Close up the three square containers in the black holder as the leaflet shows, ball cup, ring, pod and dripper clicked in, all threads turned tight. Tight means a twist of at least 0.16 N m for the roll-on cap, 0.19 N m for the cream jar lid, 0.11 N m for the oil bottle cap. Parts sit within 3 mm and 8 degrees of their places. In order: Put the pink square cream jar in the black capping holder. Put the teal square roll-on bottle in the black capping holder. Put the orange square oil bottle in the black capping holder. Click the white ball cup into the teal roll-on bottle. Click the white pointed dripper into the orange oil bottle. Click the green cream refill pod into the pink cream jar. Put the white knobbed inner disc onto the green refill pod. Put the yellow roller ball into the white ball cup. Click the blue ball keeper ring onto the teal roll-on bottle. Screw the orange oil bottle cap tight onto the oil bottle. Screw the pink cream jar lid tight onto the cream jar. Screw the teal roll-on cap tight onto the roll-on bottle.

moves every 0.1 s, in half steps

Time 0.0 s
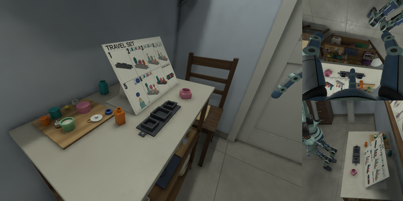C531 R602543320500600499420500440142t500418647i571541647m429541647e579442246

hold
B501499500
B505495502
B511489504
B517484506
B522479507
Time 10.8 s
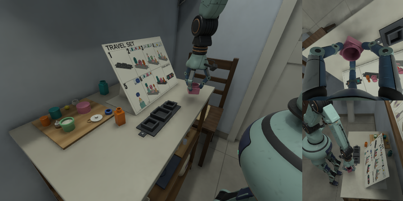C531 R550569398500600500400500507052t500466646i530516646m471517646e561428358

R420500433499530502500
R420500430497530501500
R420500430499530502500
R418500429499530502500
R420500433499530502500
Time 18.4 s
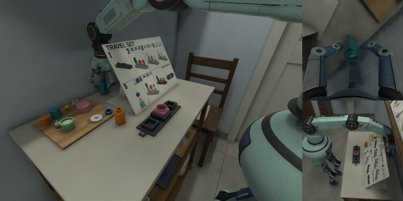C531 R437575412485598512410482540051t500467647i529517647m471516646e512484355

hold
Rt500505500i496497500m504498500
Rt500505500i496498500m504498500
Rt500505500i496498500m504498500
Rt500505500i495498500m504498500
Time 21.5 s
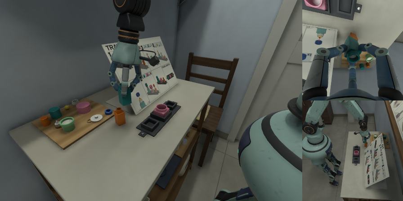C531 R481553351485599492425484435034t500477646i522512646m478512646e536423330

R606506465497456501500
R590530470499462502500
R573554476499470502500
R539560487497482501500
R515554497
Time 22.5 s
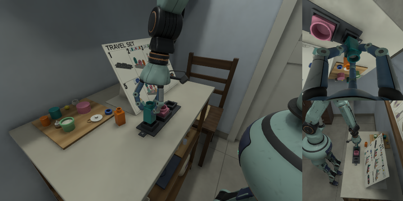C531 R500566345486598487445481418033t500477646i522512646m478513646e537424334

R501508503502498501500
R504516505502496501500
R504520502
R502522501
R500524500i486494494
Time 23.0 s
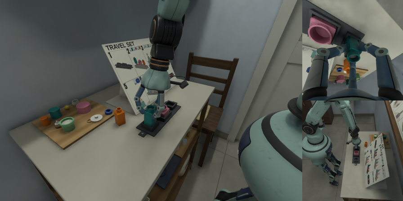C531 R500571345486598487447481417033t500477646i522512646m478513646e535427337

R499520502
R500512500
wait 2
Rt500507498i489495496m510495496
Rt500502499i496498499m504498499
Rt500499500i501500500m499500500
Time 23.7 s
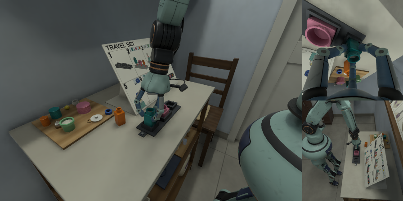C531 R500573345486598487447481417035t500476646i522513646m477513646e533429338

Rt500497500i503501500m498501500
Rt500496500i503502500m497502500
hold
Rt500497500
Rt500497500i501501500
hold
Ri501500500
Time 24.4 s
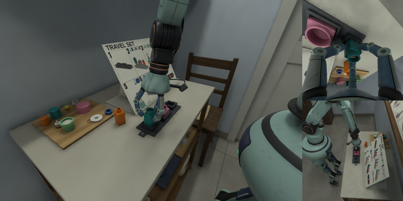C531 R500573345486598487447481417044t500470646i526515646m474515646e533429338

R500496500i501500500
R500478500
R497458501m499500500
R483436502502504496500
R463428505502510492500
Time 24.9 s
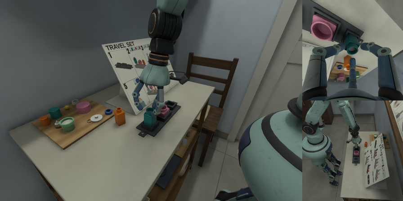C531 R499565346486598488446482418046t500470646i527515646m473515646e538424334

R432456511505520487500
R406492517509528484500
R396514518510530485500
R402520516510528485500
R430524511508522490500
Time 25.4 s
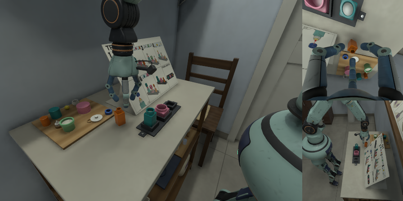C531 R476562350498600497427497432046t500470646i527515646m473515646e527430329

R459524507505514496500
R482516504503506499500
hold
hold
hold
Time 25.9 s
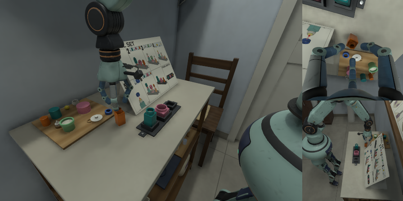C531 R470565350500600500423500436046t500470646i527515646m473515646e522435330

hold
R503512499500498500500
R505524498500496500500
R504534497
R501540498
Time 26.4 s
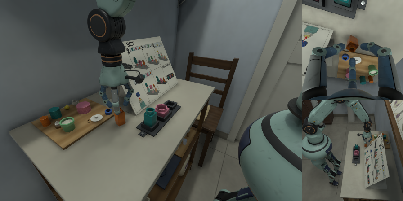C531 R471570350500600500424500435046t500470646i527515646m473515646e520437330

R500538500
R500530500
R500516500
hold
hold
Rt500504500i496498500m504498500
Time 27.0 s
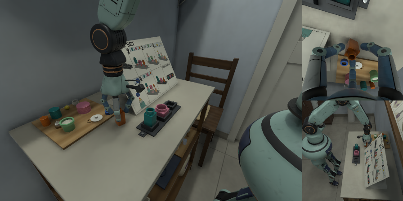C531 R471576350500600500424500435046t500470646i527515646m473515646e517441332

hold
Ri496498500m504498500
Rt500504500i496498500m504498500
Ri496498500m504498500
Rt500504500i496498500m504498500
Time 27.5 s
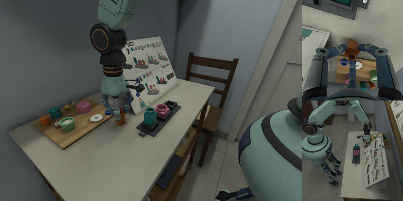C531 R471576350500600500424500435033t500476646i521512647m479512647e517441332

Rt500499500i499500500m501500500
Rt500503499i495497498m505497498
Rt500507497i490494495m510494495
Rt500511496i486492493m514492493
R500496500m513493494
R500478500
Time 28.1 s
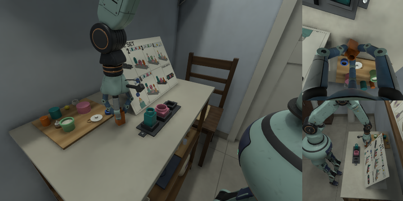C531 R471575350500600500424500435030t500477646i520511646m480511646e517441332

R504458500
R520434504500496500500
R541422509500494500500
R568436517500492500500
R592460524501488498500
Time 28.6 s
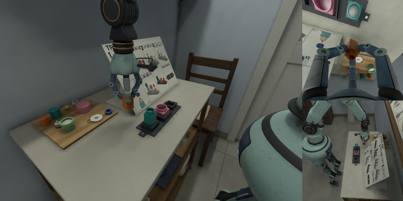C531 R480560352499600500427500432030t500477646i520511646m480511646e529428330

R600478530501486498500
R601488536500486500500
R596492546498486499500
R593492556499486497500
R588492565501486498500
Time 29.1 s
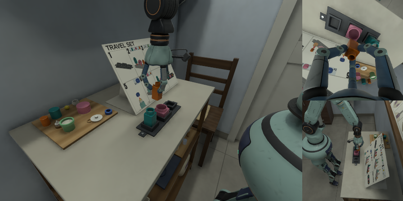C531 R508556365499600500438499422030t500477646i520511646m480511646e544420334

R582498566501488498500
R569524561501490498500
R553552550501490498500
R527558529
R509550512
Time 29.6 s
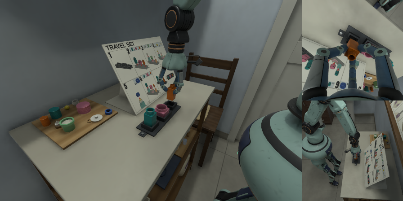C531 R522564378500600499444499417030t500477646i520511646m480511646e548424345

R502530501
hold
hold
hold
R497514501
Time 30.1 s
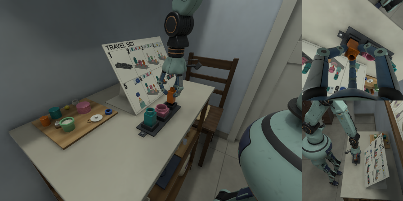C531 R522568378500600500444500417030t500477646i520511646m480511646e546427347

R497526501500498500500
R498532499
R500530500
R500518500
hold
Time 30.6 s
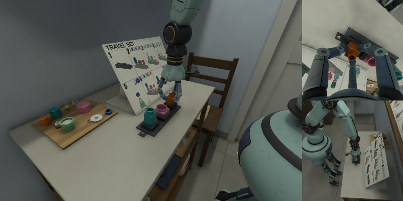C531 R522575378500600500445500417030t500478646i520511646m480511646e543431351

hold
Rt500507497i491495496m510496496
Rt500502499i497498499m503498499
Rt500499500i501500500m499500500
Rt500497500i502501500m497501500
Rt500495500i504503500m496502500
Rt500493500i505504500m495504500
Ri504503500m496503500
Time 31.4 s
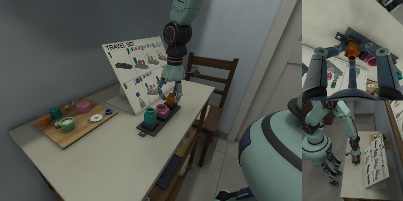C531 R522575378500600500445500417038t500473646i523513646m476513646e543431351

Rt500497501
hold
hold
R500498500
R500482500
R500460500
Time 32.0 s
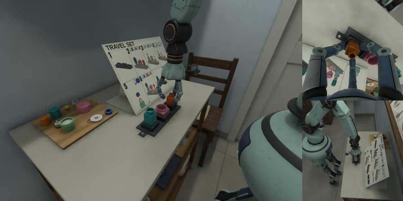C531 R522572378500600500445500417046t500469647i526516646m473515646e544430350

R501434498m500500501
R501420498
R500428500
R500448500
R499474502
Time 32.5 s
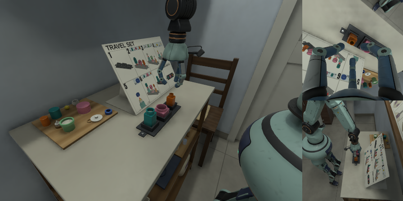C531 R522555378500600500445500417046t500469647i526516646m473515647e552419340

hold
R500500500
hold
hold
hold
B499502500
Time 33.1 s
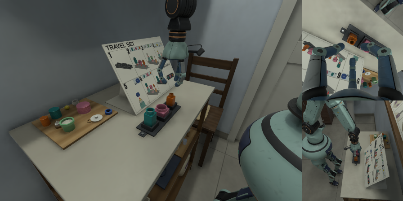C531 R522555378500600500445500417046t500469647i526516646m473515647e552419340

B499506500
B498513500
B496520500
B495525500
B495529500
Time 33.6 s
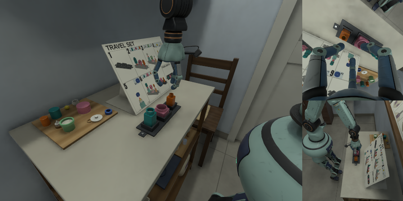C531 R517555371500600500445500417046t500469647i526516646m473515647e548419333

B494532500
B494534500
B494534500
B494534500
B494530500
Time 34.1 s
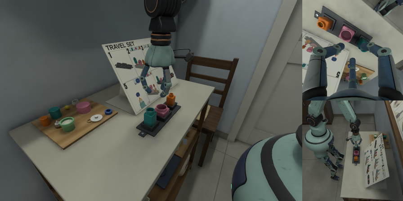C531 R505555354500600500445500417046t500469647i526516646m473515647e537419318

B495527500
B496522500
B497517500
B498510500
hold
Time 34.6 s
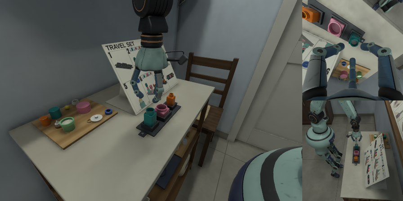C531 R500555346500600500445500417046t500469647i526516646m473515647e530419309

hold
hold
hold
hold
R481502501t500501500m501499500
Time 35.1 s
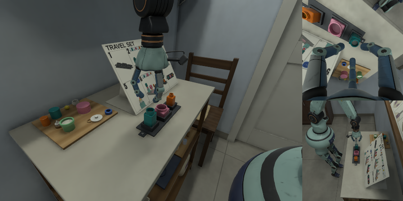C531 R500555347500600500445500417046t500469647i526516646m473515647e530419309

R460506503502502501500t500504499i496497499m506497498
R432510503503504504500t500503500i498498501m503499500
R411512503503504504500t500504499i497498499m505497498
R404514504503506504500t500499500i501501500m499500500
R399516506502506505500t500500501i500500501
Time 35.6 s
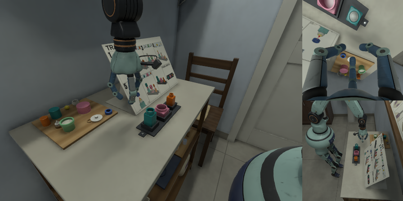C531 R478558348498600502441500419039t500472646i524514646m477513646e520425310

R398516510503506506500t500499501i501500501m498501501
R400514516503506506500
R401514523503506506500
R406516530504504505500
R408516538504504505500
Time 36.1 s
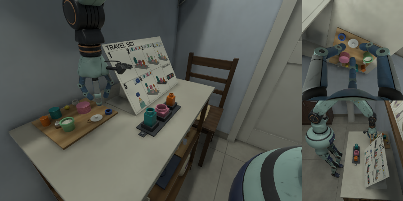C531 R451562353494600505438500422041t500472647i525514647m476514647e507437313

R409516545503506506500
R412514552503506506500
R418514557503506506500
R421516564503506506500
R422516567503504506500
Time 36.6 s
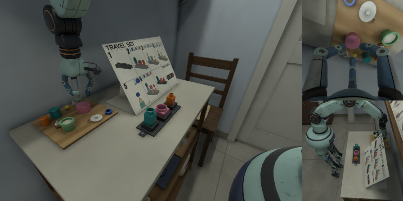C531 R430566366491599507434499425041t500472647i525514647m476514647e496457319

R425516566503504506500
R430520560503504506500
R454530541503504504500
R480536519
R493524508
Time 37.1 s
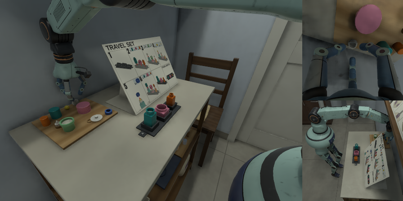C531 R415573379489599509431498428041t500472647i525514647m476514647e490484324

hold
hold
hold
hold
R500514500
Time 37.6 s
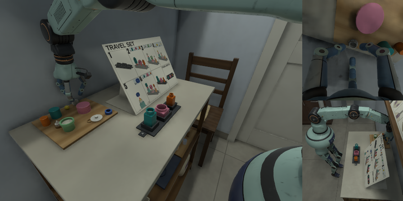C531 R415574379488599509431498427041t500472647i525514647m476514647e490485324

R502528501
R502534501
R500528500
R501518498
hold
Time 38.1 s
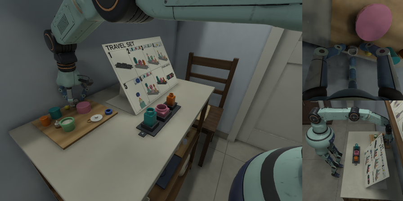C531 R415581379488599509431498427041t500472647i525514647m476514647e489490324

R500500500
hold
Rt500506500i495498500m504498500
hold
Rt500506500i495498500m504498500
Rt500506500i495497500m504498500
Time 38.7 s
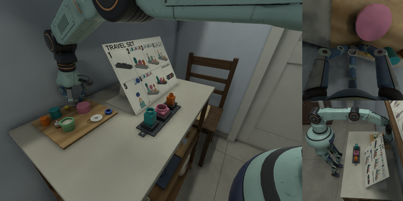C531 R415581379488599509431498427030t500478647i520512647m480512647e489490324

Rt500506500i495497500m504498500
Rt500506500i495497500m504498500
Rt500500499i500500499m504497500
Rt500504498i496497498m504498498
Rt500507497i491494496m507496496
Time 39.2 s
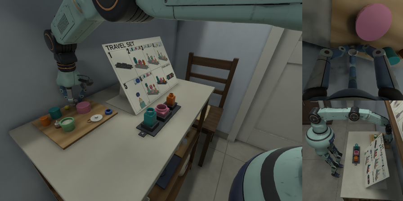C531 R415581379488599509431498427024t500481647i518511647m483510647e489490324

Rt500508497i491494496m507496496
R500498500
R500480500i493496497
R504458497m506495497
R521438482
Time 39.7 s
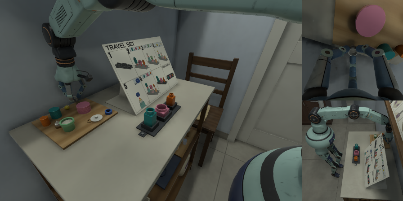C531 R416576379488599509431498427021t500483647i516509646m483510646e490485324

R544434462
R563450444
R577474431500500500500t500508497i492495496m508494496
R584488427t500509496i491494495m509494495
R587490429i490494495m510493495
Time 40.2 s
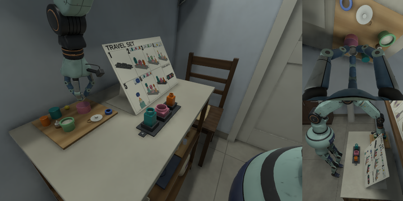C531 R435565362487599510431498427020t500483647i515509646m484510646e498451317

R591490434
R594490442
R598490451t500509496
R600490459
R605490467
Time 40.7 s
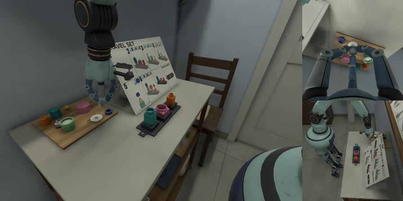C531 R462562349487599510431498427020t500483647i515509646m484510646e511432310

R608490475
R610492483
R609492489
R607490493t500507497i494497497m506495497
R601492492i493496497m507494497
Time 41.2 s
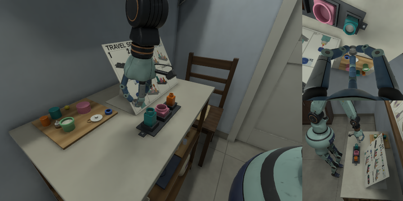C531 R491559345487599510431498427020t500483647i515509646m483510646e526421308

R576502494i494497497m506494497
R545512497i493496497m507494496
R521512500i495496497
Rm507495497
hold
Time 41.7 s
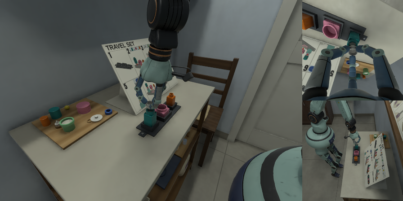C531 R500560344487599510431498427020t500483647i515509646m483509646e531419309

Rm506495497
R500502500499500497500
R497504501491500491500
R498510504486500483500
R499518506490500485500
